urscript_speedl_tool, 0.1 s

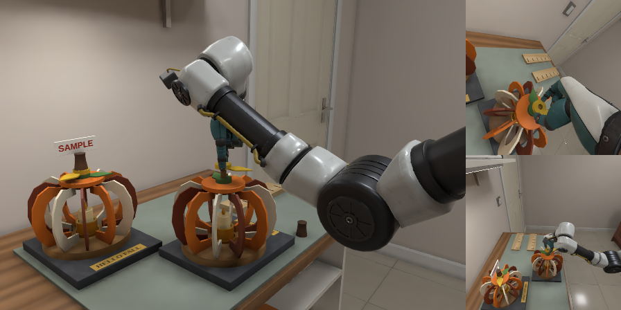R -17 203 727, 0 100 0, 9 0 100, 16, tips 15 24 124, 15 68 126, 7 44 65, -10 42 58, -21 41 53. Base. Camera 422, 0 25 97, 100 -1 0

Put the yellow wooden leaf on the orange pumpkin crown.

speedl(in_tool([-0.001, -0.003, 0.021, 0.01, 0.00, -0.09]), a=5)
rq_move(252)
set_thumb([0.000, 0.000, 0.000])
set_index([0.000, 0.000, 0.000])
set_middle([0.000, 0.000, 0.000])
set_ring([0.000, 0.000, 0.000])
set_little([0.000, 0.000, 0.000])
set_base([0.000, 0.000, 0.00])
